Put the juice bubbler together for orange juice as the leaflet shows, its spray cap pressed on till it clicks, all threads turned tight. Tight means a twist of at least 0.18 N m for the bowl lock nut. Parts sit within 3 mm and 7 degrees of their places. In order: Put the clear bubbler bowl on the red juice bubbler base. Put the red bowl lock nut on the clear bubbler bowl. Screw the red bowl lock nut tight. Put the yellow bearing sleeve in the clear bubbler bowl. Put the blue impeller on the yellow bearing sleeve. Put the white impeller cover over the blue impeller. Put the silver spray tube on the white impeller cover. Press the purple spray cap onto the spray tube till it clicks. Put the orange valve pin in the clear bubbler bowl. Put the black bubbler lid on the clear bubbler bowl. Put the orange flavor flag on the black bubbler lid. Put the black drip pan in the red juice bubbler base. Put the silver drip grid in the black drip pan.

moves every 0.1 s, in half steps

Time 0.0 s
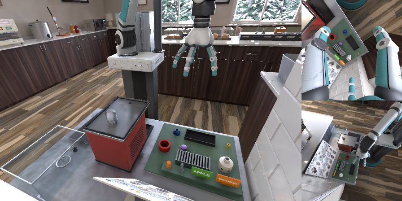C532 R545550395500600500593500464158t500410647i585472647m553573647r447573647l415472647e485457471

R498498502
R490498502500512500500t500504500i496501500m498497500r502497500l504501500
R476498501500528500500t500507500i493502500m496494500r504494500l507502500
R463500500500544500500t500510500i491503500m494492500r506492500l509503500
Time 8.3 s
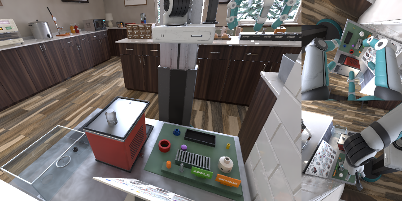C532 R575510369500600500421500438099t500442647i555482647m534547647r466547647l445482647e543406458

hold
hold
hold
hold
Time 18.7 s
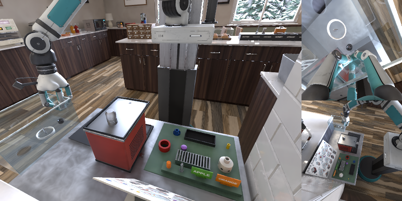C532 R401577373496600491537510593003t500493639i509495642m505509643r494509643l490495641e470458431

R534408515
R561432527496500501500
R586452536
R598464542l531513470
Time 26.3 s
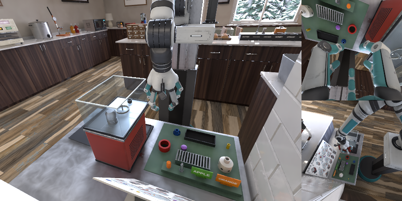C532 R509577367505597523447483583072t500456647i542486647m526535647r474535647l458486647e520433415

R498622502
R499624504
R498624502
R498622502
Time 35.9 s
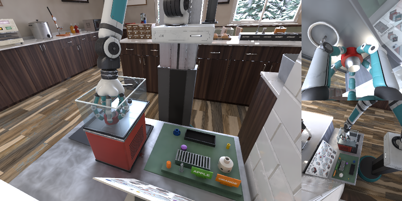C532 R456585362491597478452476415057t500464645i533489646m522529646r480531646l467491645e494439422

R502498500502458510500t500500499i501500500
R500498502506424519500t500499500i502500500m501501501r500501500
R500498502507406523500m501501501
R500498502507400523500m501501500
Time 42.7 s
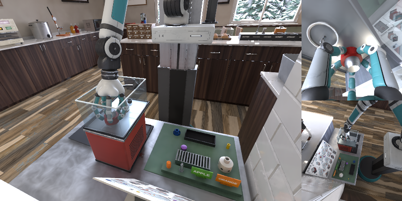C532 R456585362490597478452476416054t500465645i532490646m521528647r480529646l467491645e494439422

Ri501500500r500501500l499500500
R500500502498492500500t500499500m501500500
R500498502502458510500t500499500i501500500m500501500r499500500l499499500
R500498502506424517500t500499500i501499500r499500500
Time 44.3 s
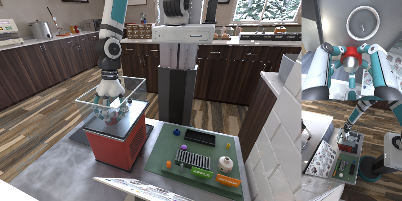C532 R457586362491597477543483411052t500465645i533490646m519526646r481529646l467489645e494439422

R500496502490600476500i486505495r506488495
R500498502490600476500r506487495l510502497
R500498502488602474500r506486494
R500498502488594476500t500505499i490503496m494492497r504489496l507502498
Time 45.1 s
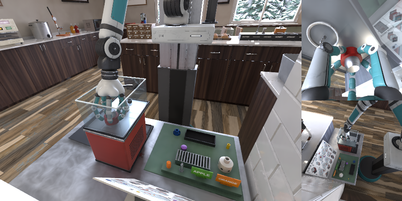C532 R457586362491597477453476415056t500464645i534490647m521528646r480531647l466489645e494439422

R501500504502460508500t500499500i501499500r499500500l499500500
R501498504506424517500t500497500i503499500m501502500r498502500l497499500
R500498502507406523500t500498500
R500498502508400525500m501501500
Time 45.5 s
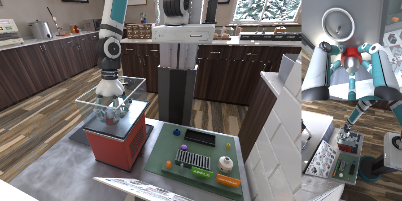C532 R457586362491597477508477403061t500461645i536489647m522530646r479533647l463488645e494439422

R500498502510400524500i502499500m502502500r499501500
R500498502510400524500t500499501i497500500m500499500r500497500l499499502
R500498500507402523500t500502501i496500500m498497500r502495500l502500502
R500498502507410521500t500503501
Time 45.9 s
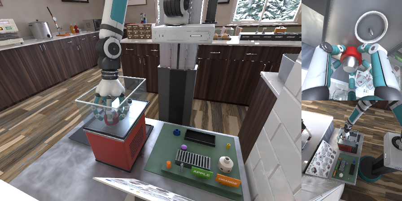C532 R457586362491597477574491434058t500462646i535489647m521529646r479530647l463488647e494439422

R498498502505442515500t500504500i499500500l505502500
R498498500501482504500t500501500i496501499r502497499l503501499
R500498500496534491500t500504498i490503497m496494498r505492497l507503497
R500498502494578481500t500508496i485505494m492490495r508489494l512504495
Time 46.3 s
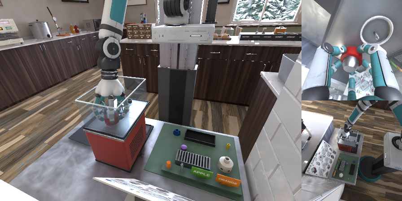C532 R457586362491597477573490432054t500464646i533489647m520527646r480528647l466489646e494439422

R500498502493598477500t500508497m492490495r508489495
R500498502490600476500
R500496502490600476500r507488494l510501497
R500496502490600476500m491491495
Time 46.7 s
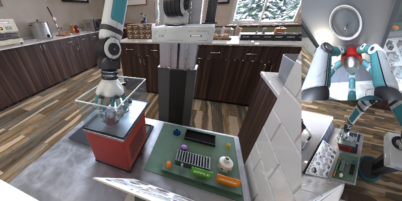C532 R456586362491597478506478403053t500465645i532489646m521527646r481529647l467491645e494439422

R500498502488600476500i487506495r507487494
R500498502488594476500t500505499i491504497m493493497r506490496l507500499
R500498502492560483500t500502500i497501499m498498499r502497499l502500500
Rt500499500i501499500m500500499r500501500l499500500
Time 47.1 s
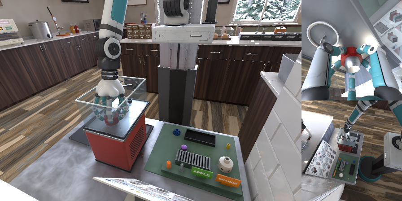C532 R456586362491597478452476415055t500465645i532490647m522528647r480530647l466490645e494439422

R502500502498502498500m500500499
R500500502498492502500t500499500i501499500r499500500l499500500
R500498502502458510500t500499500i501499500m500501500r499500500
R500498502506422517500t500497500i503499500m501502500r499502500l498499500
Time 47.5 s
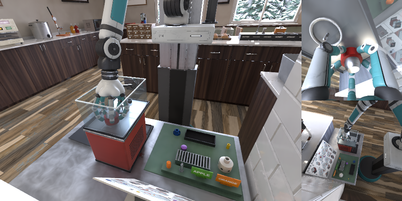C532 R457586362491597477472475407058t500463645i534489647m522529646r478531647l465490645e494439422

R500498502507406523500r499502500
R501498504508402525500m501501500
R500498502510400524500t500501500
R500498502510400524500t500499501i498501500m499500500r501497499l500499501
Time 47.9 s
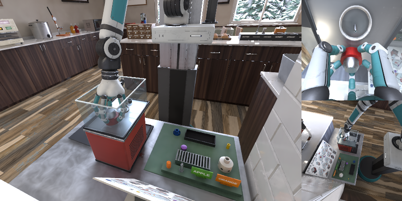C532 R457586362491597477545483412061t500462645i536488647m523530646r478532647l463489645e494439422

R500498500509402523500t500502501i497501500m497498500r502495499l503500501
R500498502507410521500t500503501i497501500r502496500l503500501
R500498502505442513500t500504500l504501500
R500498502501482504500t500501499i496501499r501498499
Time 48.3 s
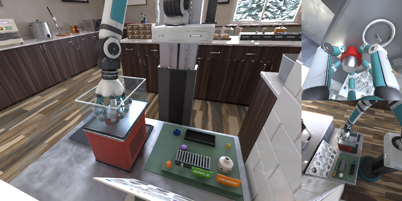C532 R457586362491597477585495447055t500463647i535489647m520528646r479529647l465488647e494439422

R500498500496534493500t500504498i491502497m496495498r505494497l508503497
R500498502492578483500t500508497i486504495m493490496r507490495l512504495
R500498502491596477500i485505494r507489495l513504495
R500498502490600476500l512503496
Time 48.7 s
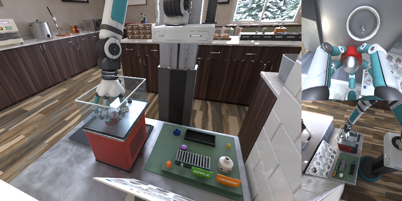C532 R457586362491597477543483411052t500465645i533489646m519527646r481529646l466490645e494439422

R500498502490600476500r506488495
R500498502490600474500m493491495
R500498502490602474500l511502497
R502498502490594476500
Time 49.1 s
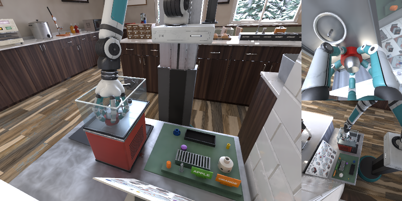C532 R456586362490597478469476408053t500465645i532491646m520527646r481529646l467490645e494439422

R502498502493560485500
hold
Ri487503495r504487495l510502497
hold
Rt500504499i490503496m494492496r503490496l507502498
Rt500502500i497501499m498497499r501497499l503501500
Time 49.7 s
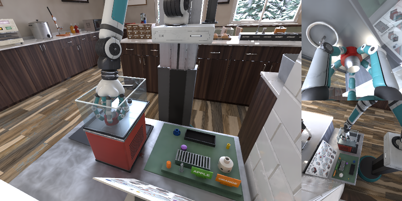C532 R456586362490597478452476415053t500465645i532491646m520527646r481529646l467489645e494439422

R500502502t500499500i501500500m501500500r500501500l500501500
R500502502498498498500m501500500l499500500
R500500502498492500500t500499500i501499500m501500500
R500500502502458510500t500499500m500501500r499500500l499500500
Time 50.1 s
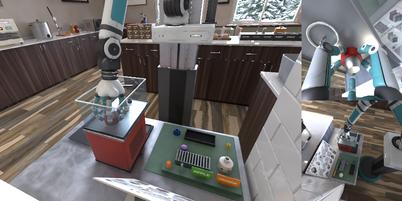C532 R457586362491597477454476415056t500464645i534491647m521529647r480531646l465489645e494439422

R501498504506422517500t500497500i502498500m501502500r498502500l498499500
R501498504507406523500i502499500
R500498502508402525500t500499500m501501499
R500498500510400524500t500501500
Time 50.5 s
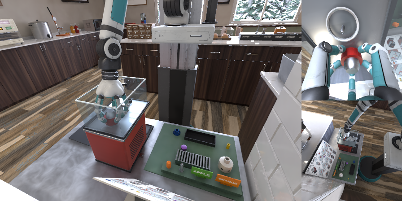C532 R457586362491597477518479404061t500461645i536490647m522531646r478533646l464488645e494439422

R500498500509400523500t500499501i498499500m499498500r499498500l499500501
R500498502509402523500t500502501i496500500m498497500r501496500l503501501
R500498502507410523500t500503501m498497501l503501501
R500498502504442516500t500504500r502497500l504501500
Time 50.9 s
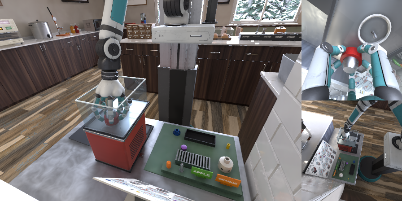C532 R457586362491597477579493439057t500463646i534489647m521529646r479530646l464488647e494439422

R500498500501482504500t500501500i497501499m499498500l503501499
R498498500498536490500t500504498i491502497m496494497r504494498l508503497
R498498500494578481500t500508497i486504495m493490495r507490496l513504495
R500498502491596477500t500508497i486505495m492490495
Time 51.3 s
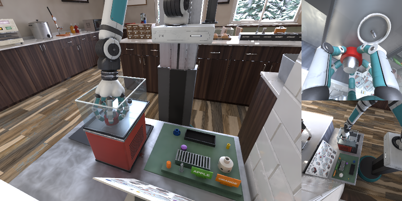C532 R457586362491597477566489426053t500465646i533489646m520527646r480528646l466490646e494440422

R500496502490600476500
R500496502490600476500m491491495r506490495l511502496
R500498502488600476500r507489495l511501497
R500498502488602476500l511500497
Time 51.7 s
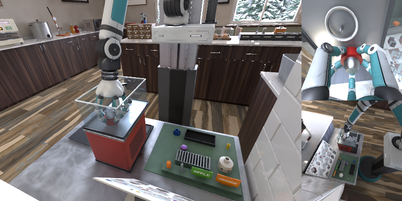C532 R457586362490597477497477403053t500466645i532490646m521527646r480529647l467491645e494439422

R500498500490594476500t500504499i491503496m493493496r505491496l508500498
R500498500492558483500t500501500i497501499m497497499r502497499l503500500
Rt500499500i501500500m500500499r499500500l500501500
Ri501500500m500501500r499501500l499500500
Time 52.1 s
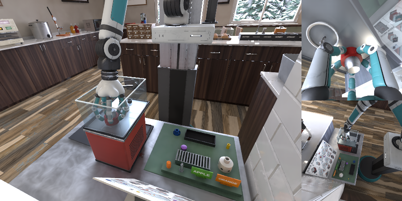C532 R456586362491597477453476415055t500464645i532490647m522528647r480530646l466490645e494440422

R500500502498492502500i501500500
R500500502502460510500t500499500i501500500m500501500r499501500l499500500
R501498504506424517500t500497500i503499500m501502500r498502500l497499500
R501498504507406523500r499503500
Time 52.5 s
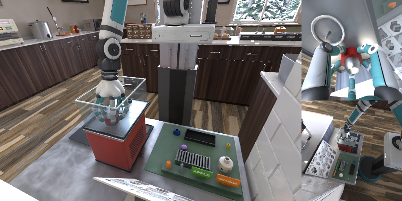C532 R457586362491597477480476405059t500463645i534489647m522529647r478531647l464490645e494440422

R500498502508400525500r499502500l499500500
R500498502510400524500i503499500m502503500l499499501
R500498502510400524500t500499501i498500500m498499500r500498500l500498501
R500498502509402523500t500502501i496501500m497497500r502495500l503500501
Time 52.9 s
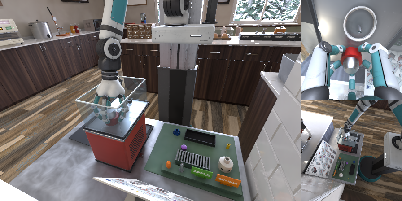C532 R457586362491597477554485417063t500461646i537488647m523531647r477533647l462489646e494439422

R500498500507410521500l504501501
R500498500505442513500t500504500r502496500l504501500
R500498502501482506500t500501500i497500499m499498499r501499499l502500499
R500498502496534493500t500503499i492502498m496495498r504495498l507502498
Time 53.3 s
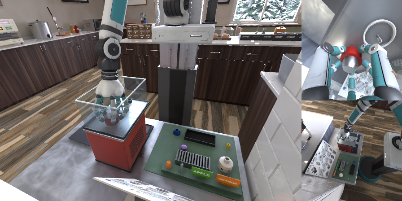C532 R457586362491597477584495446055t500463646i535490647m520528647r479528647l465489647e494439422

R500498502492578481500t500507498i487503496m493490496r507491496l512504496
R498498502491598477500t500509497i485505494m492489495r507489495l514504495
R498498502490600476500
R500498502490600476500t500507498r506488495
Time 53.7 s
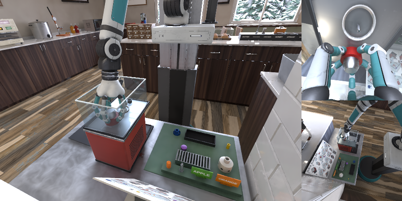C532 R456586362490597477534481408052t500465645i533490647m520526646r481529646l467490646e494439422

R500498502490600474500t500506498l512502496
R502498502490600474500m491489494r505487495
R502498502488594476500t500504499i490503497m493492496r504490497l508501498
R502500502493560485500t500502500i497501499m497497499r501496499l503501500
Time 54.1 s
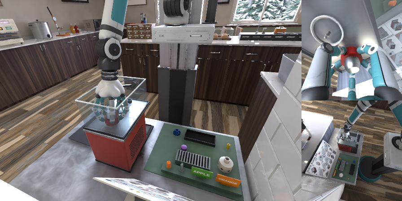C532 R456586362490597478461476411053t500465645i533491646m520527647r481529646l467490645e494439422

Rt500499500i500499500m500500499r500501500l500501500
Ri501499500l499500500
R500500502498492500500t500499500m500500499r499500500l499500500
R500498502502458508500t500499500i501499500r499500500l499500500
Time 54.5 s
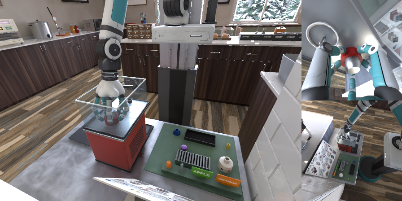C532 R457586362491597477454476414056t500464645i534490647m521529647r480531647l465490646e494440422

R501498504506422517500t500497500i503499500m502502500r498502500l497499500
R500498502507406523500
R500498502507402523500t500499500
R500498502508400525500t500501500
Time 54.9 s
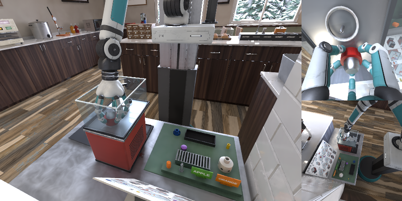C532 R457586362491597477518479404061t500461645i537489647m523531647r478533647l463489646e494440422

R500498502510400524500t500499501i497500500m499499500r500497500l500499501
R500498502510402524500t500502501i496500500m497497500r502495500l503500501
R500498500507410521500t500503501l504501501
R500498500505442513500t500504500l504501500
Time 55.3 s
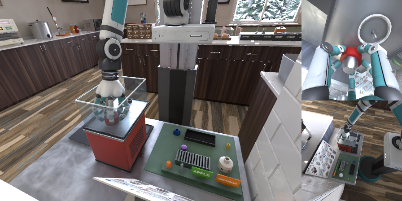C532 R457586362491597477579493439056t500463647i534489647m521529647r479529647l464488647e494440422

R498498500501482504500t500501500i495501499m498497499r502497499l504501499
R498498502496534493500t500505498i490503496m495493497r505493497l508503497
R500498502494578481500t500509497i485505494m492489495r508489495l513504495
R500498502491596477500t500508497
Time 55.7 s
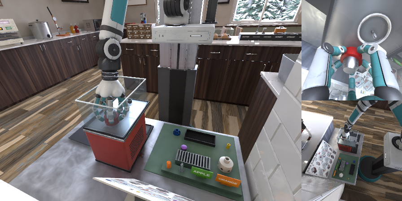C532 R457587362491597477566488426053t500465646i533489646m520527646r481528646l466490646e494440422

R500496502490600476500r507489495
R500496502490600476500m492490495r506488495l512501496
R500496502490600476500i487506495
R500498502488602474500m491489494l511500497
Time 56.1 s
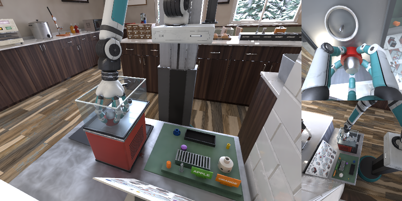C532 R456586362490597478497478403053t500465645i532489646m520528647r481529647l467491645e494440422

R500498502488596476500
R500498502493560485500
hold
R502498502495504497500
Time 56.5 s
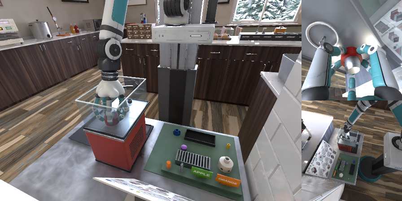C532 R456586362490597478452476415053t500465645i532490646m520528647r481529646l467490645e494440421

hold
R500498502498500498500
Ri489506495r506487494l510499497
hold
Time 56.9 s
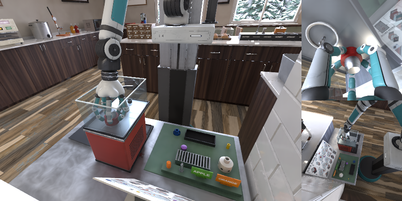C532 R456586362491597478452476416053t500465645i532490646m520528647r481528646l467490645e494440422

Rt500505498i491505496m493491495r505490496l507500498
Rt500502500i497501499m498497499r502497499l503500500
R500498502498498498500t500499500i500499500m501500500r500501500l500501500
Ri501499500l499500500
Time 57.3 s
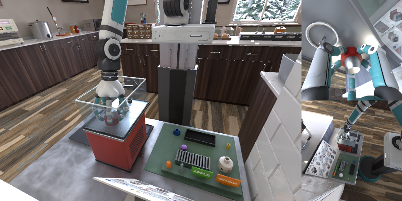C532 R456586362491597478452476415055t500464646i533490647m521529647r480530646l466490645e494440422

R500498502498492502500t500499500m500500499
R500498502502458510500t500499500i501500500m500501500r499500500l499499500
R502498502506422517500t500497500i503499500m501502500r498502500l497499500
R500498502507406523500t500497500m502502500r499503500
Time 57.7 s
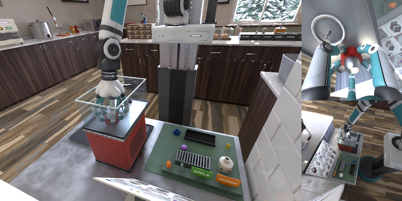C532 R457586362491597477481476405059t500462646i534489647m522530647r478531647l464489645e494440422

R501498504508402525500l499500500
R500498502508400525500i503499500m502503500r499502500l499499501
R500498502509400523500t500500501i498500500m498498500r500498500
R500498502509402523500t500503501i496501500m497496500r502495500l503500501
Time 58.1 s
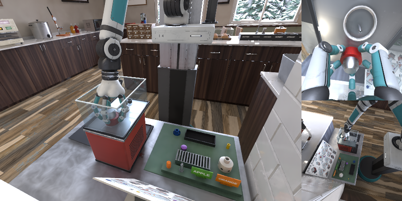C532 R457586362491597477553485417063t500460646i537488647m523532647r478533647l462488646e494440422

R498498502507410523500
R500498500505442515500t500505500l504501500
R500498500501482504500t500502499i496501499m498497498r502497499l503501499
R500500500496534491500t500505498i490503496m494492496r505493497l508503497
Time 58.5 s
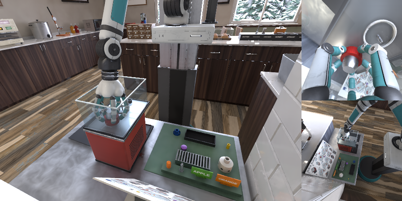C532 R457586362491597477584495446055t500464647i535489647m520528647r480529647l465488647e494440422

R500498502492578481500t500510496i483505493m490487494r509487494l515505494
R500498502491598477500t500511496i481506492m490486493r510485493l517505493
R500498502490600476500l516505494
R500496502490600476500l515504495
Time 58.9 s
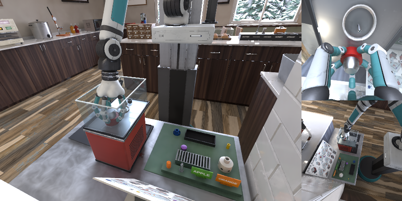C532 R456586362490597477534482408051t500466645i533490646m520526646r481529646l467490645e494440422

R500498502490600474500m489487493r508484493
R502498502488602474500i482507492m488486492r507483492l514501495
R502496502488596476500i484509493m485488492r504481493l514499496
R500496502492562483500i487512494m483491493r499478493l516494496
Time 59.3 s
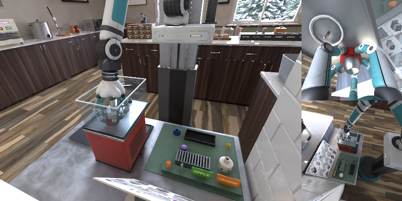C532 R457586362490597478463476410052t500465645i528486645m524521646r488533646l464497645e494440421

Ri491514495m481496494r497476493l520489495
Ri492516495m479498494r498476493l521488494
R498498502498506498500i492517494m477498493r498477492l521487494
Ri492518494m477499493
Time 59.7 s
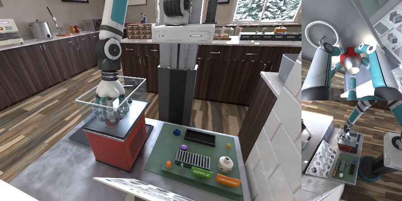C532 R457586362491597478455476414052t500465645i529487645m524521646r483530646l464496645e494440422

hold
R499498504t500508497i491508496m485496495r505486494l516495495
R499496506t500503499i496498499m495498499r502495499l506498499
Rt500501500i499496501m506496500r502503501l500501500
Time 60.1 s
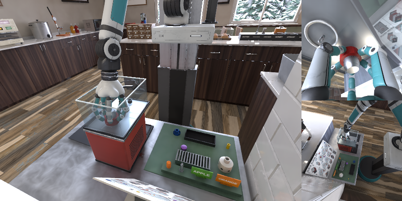C532 R456586361491597477454476415052t500463646i532494645m519525646r481528646l464495646e494440422

Ri500497500r501503501l499501500
R501498506t500501500i499497500m503498500r500502500l499500500
Rt500500499i499497499m503498499r499501499l499499499
Rt500498499i501496499m503499499r498502499l497498500
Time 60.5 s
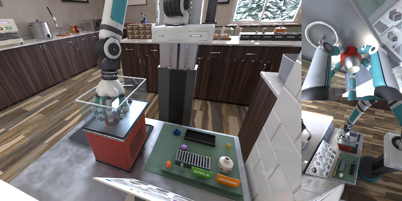C532 R457586362491597477452475416056t500463646i533492646m524525647r481531647l463496646e494439422

Rt500496499i502495499m504500499r497503500l496498500
R500494502t500497500i502494500m503501499l497499500
R500476502t500499500i501496500l499500500
R500454502t500499501i502501501m493504501r499497500l502494501
